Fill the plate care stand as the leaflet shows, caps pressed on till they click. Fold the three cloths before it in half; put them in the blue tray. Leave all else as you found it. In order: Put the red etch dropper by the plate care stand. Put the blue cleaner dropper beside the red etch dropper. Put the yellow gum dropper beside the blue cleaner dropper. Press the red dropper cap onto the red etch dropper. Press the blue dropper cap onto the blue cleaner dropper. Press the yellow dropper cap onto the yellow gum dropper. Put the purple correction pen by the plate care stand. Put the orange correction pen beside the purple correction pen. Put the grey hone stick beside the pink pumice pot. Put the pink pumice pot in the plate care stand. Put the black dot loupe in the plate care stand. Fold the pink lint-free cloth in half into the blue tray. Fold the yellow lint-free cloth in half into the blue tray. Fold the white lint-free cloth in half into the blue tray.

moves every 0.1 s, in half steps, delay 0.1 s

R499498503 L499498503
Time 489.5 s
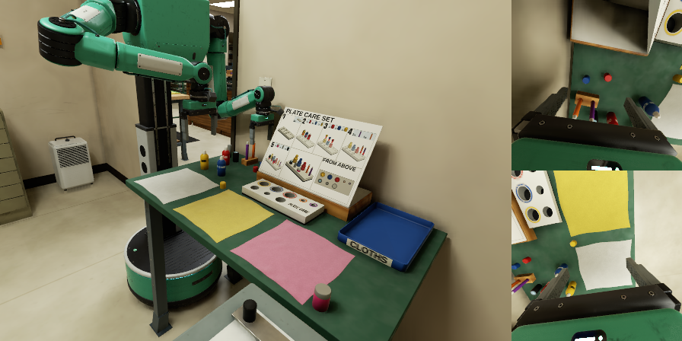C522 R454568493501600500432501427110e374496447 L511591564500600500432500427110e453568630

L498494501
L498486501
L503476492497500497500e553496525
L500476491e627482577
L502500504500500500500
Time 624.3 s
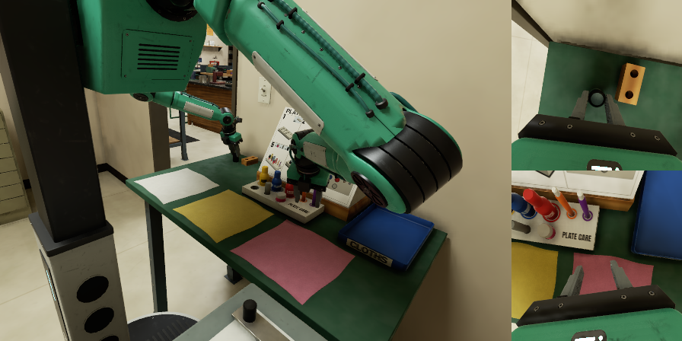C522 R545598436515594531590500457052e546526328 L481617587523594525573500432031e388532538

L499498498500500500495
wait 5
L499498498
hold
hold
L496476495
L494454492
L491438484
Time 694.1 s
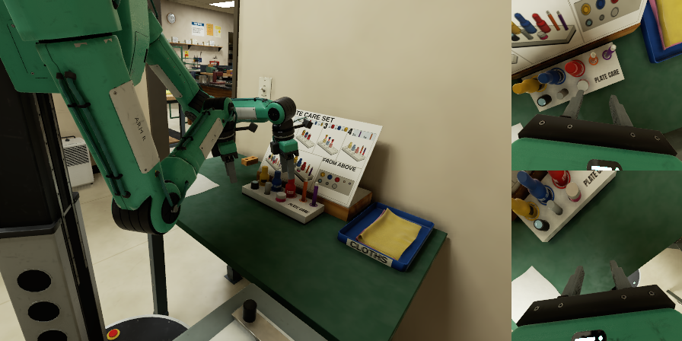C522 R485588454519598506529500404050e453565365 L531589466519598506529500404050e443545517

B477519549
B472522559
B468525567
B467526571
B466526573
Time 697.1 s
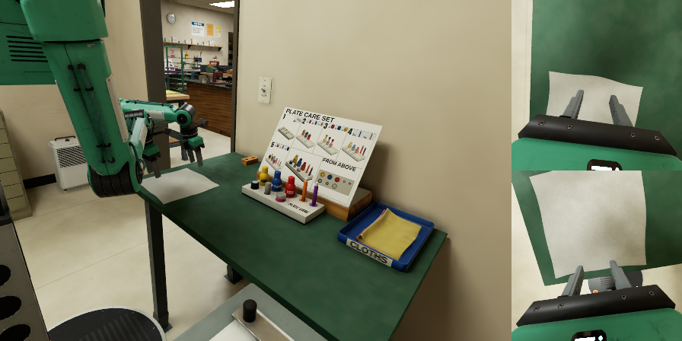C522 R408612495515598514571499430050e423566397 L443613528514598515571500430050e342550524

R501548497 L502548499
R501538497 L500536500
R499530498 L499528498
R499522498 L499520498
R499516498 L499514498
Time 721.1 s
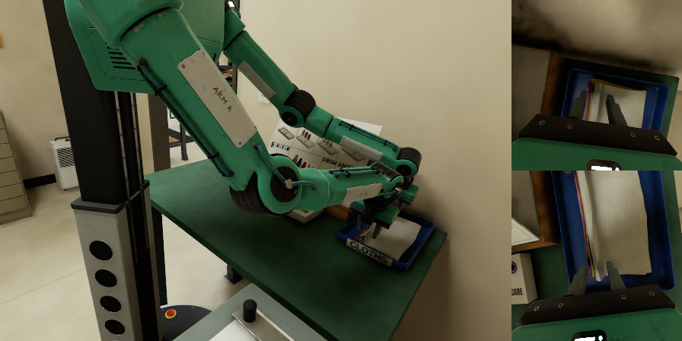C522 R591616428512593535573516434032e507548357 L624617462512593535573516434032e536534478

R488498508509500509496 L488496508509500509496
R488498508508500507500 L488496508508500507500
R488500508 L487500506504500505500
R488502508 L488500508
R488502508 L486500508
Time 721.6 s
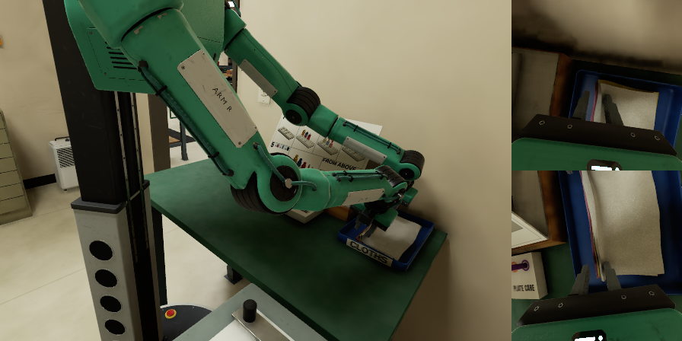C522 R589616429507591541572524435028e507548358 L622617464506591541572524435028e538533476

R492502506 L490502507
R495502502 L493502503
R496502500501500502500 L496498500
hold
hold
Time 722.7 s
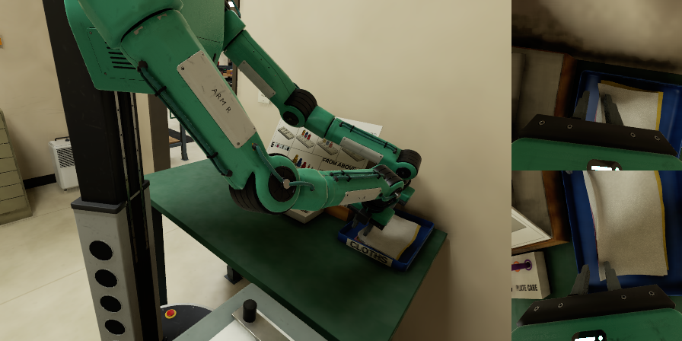C522 R587615431506591541572524435028e506549358 L620616465506591541572524435028e536535479

R500466496 L498466496499500498500
R500462491498500496512 L500462491498500496516
R505456482495500494500e509492476 L504458485495500494500
R507454477491500491509 L505452478491500491509
R510454478491500491500 L505452478491498491500
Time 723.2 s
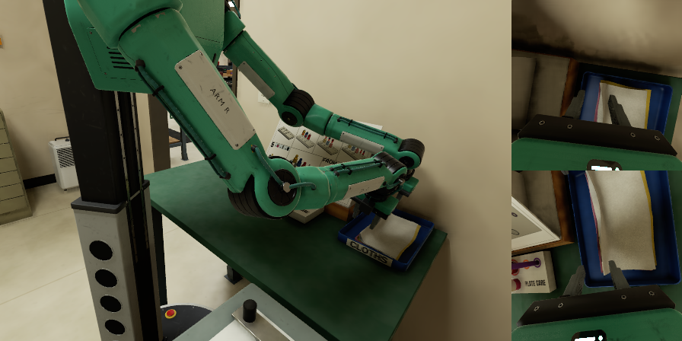C522 R588606429509592539572521434046e507549354 L621607463509592539572521434045e535536484

R506460480492500493505 L507458482492500493505e507492510
R506464484495498494500 L506464484495500494500
R503472488496500495500 L503472488496500495500
R501484493497500497500 L499484492497500497500
L498494496
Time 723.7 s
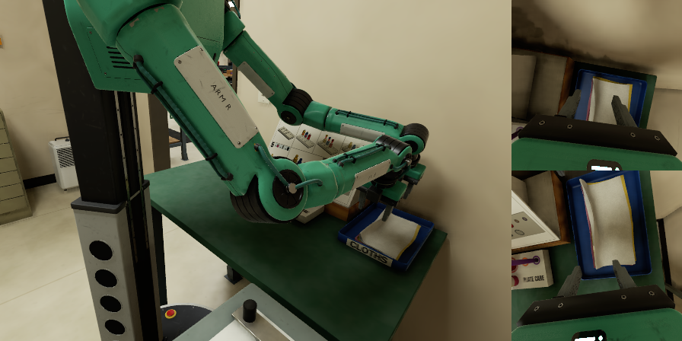C522 R591596424516593532574511433060e508547349 L623597458515593532574511433059e534536488

hold
hold
hold
R483492490499500498508 L495506489500500500485
R469488481498500496521 L495516478500500500465
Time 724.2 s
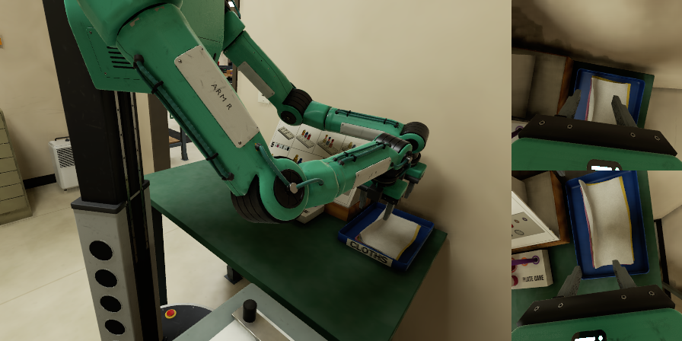C522 R590595423516593532574510433064e507548347 L623598457515594532574511433049e535536487

R458484470496500495500 L501526478
R452480467496500495513 L507532482500500500482
R450478466496500495500 L508540488
R449480468496500495510 L505542491499500498491
R452480471496500495500 L503538497
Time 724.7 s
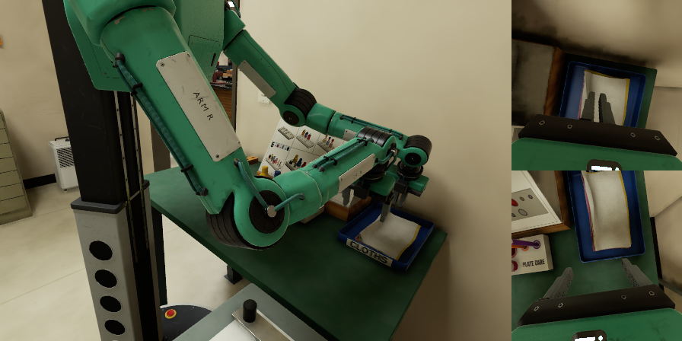C522 R578590415521594528574504433104e498552336 L625608453515594532574511434000e536534478

R456482476497500497506 L497532499
R467486480497500497500 L493524503
R475490483 L490518507
R485492491 L487508510
L486504513
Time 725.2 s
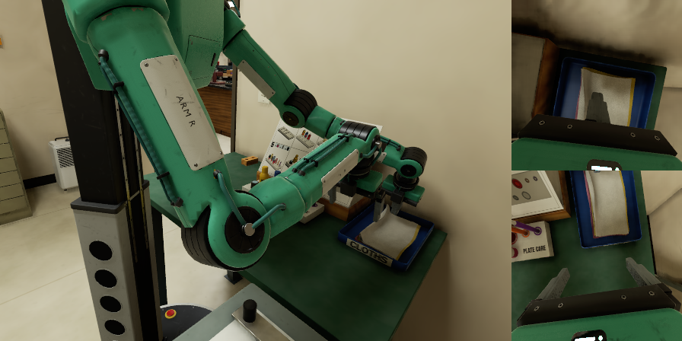C522 R570587409523594526574501433110e493554330 L624614454516594532574510433000e535536477

L484504514
L484504514
L485504511
L485506511
L485508511
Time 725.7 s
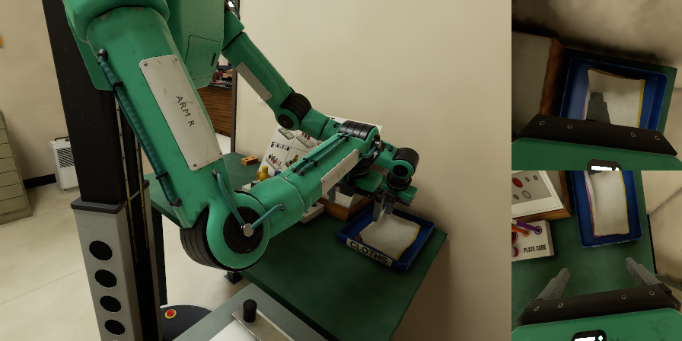C522 R570587409523594526574501433110e493554330 L621616457516594532574510433000e533538481

L487508510
L490508507
L491508504
R498500501499500498500 L495506502
hold
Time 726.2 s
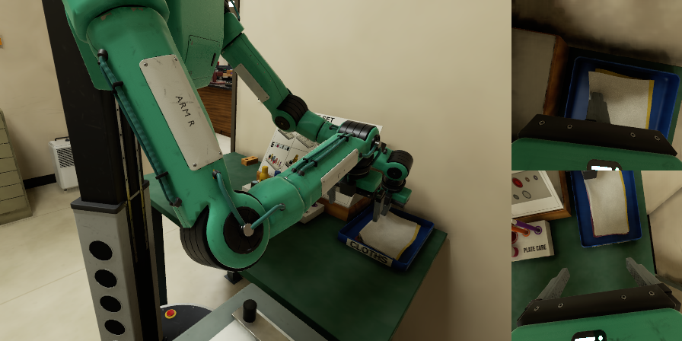C522 R570587409523594526574500433110e493554330 L618619459515594532574510433000e530540483

hold
L497498499
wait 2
R490494498498500501500 L498490501
R482488495499502503500 L498484501
R474484492499504503500 L496478502
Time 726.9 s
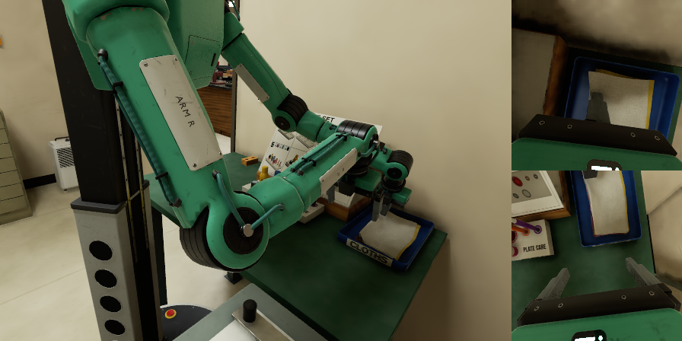C522 R569587409523594525574500433110e493554330 L619618459516594532574510433000e530540483

R470484492498506501500 L496474500
R468484492496506502500 L497472499
R469482494497504503500 L497470497500500500517e508492507
R470482492497504503500 L495460489497500499500e505494515
R470484492497506503500 L494448481494500496531
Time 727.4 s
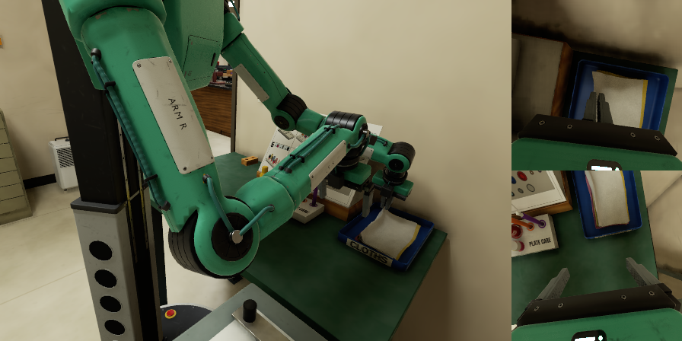C522 R560582407522595522570500429110e489555327 L618610458516594531574509433017e530540488

R468484492497506503500 L489442476491500495500
R468482492498506501500 L489440474491500495518
R468482492498504501500 L485444472491500495500
R470482492497504503500 L480446470492502497518
R473484493497504503500 L470448467496506500500
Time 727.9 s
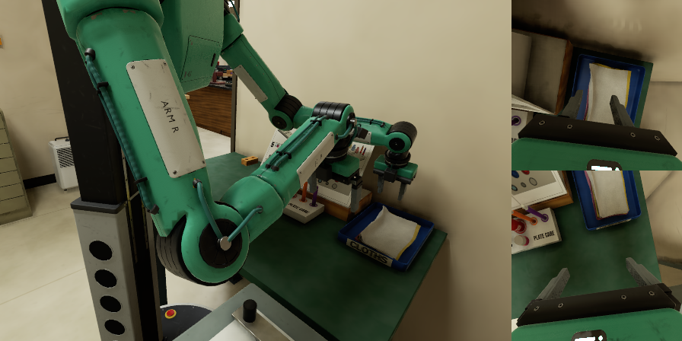C522 R553578405521596519567500426110e486556326 L615596451520595524574501433063e528542492

R475486494499504503500 L462450464496508502517
R478488495498504501500 L454454461497510503500
R482490495498504501500 L453454460497510503514
L458458464499510503500e501498497
R496498500 L462462469499508503508
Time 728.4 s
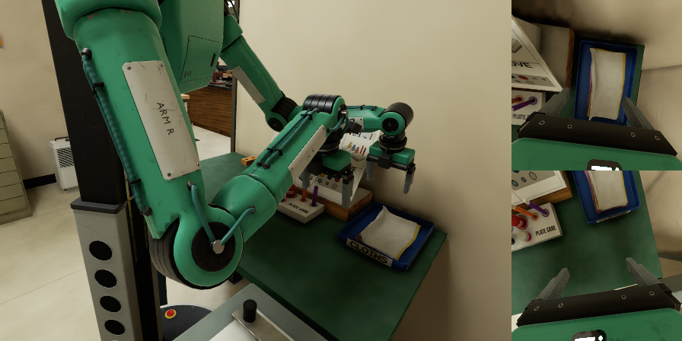C522 R548575403520596517564500423110e484556325 L605583441521596519568500427102e525544493

L469468475499506503500
L476476480499506503500
L486486489
hold
hold
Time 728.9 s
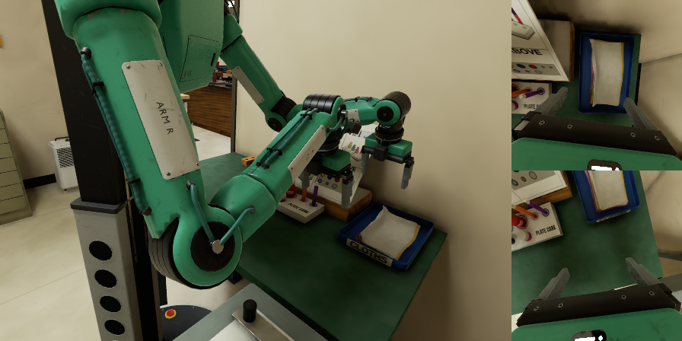C522 R547575403520596517564500423110e484556325 L599577436520596517564501423110e525544492

hold
hold
hold
hold
L499500503
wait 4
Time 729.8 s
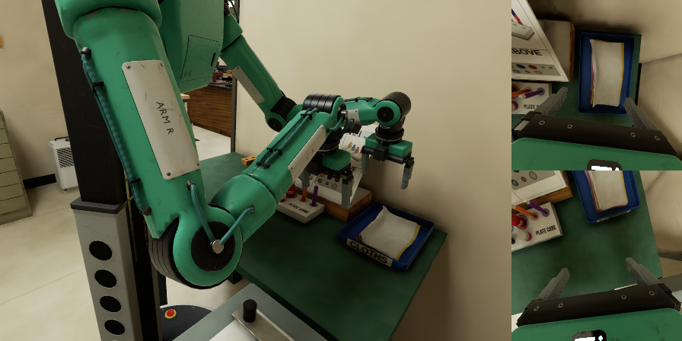C522 R548575403520596517564500423110e484556325 L599577436520597517564501423110e525544493

hold
hold
hold
hold
hold
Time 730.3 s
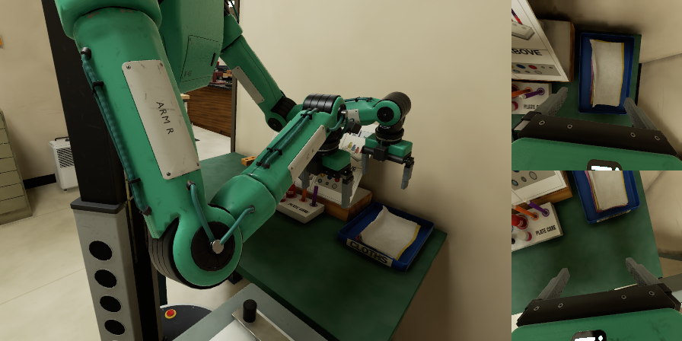C522 R548575403520596517564500423110e484556325 L599577436520597517564501423110e525544493

hold
hold
hold
hold
hold
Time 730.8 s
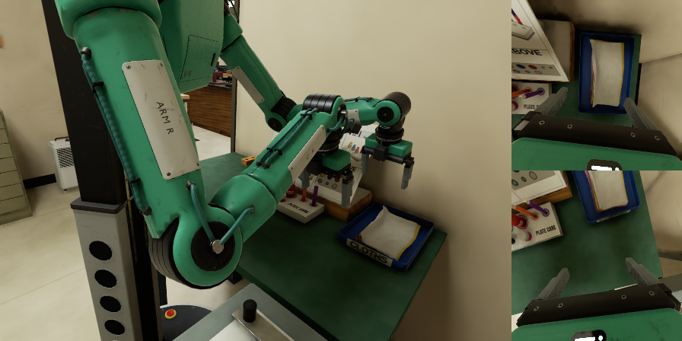C522 R548575403520596517564500423110e484556325 L599577436520597517564501423110e525544493

done
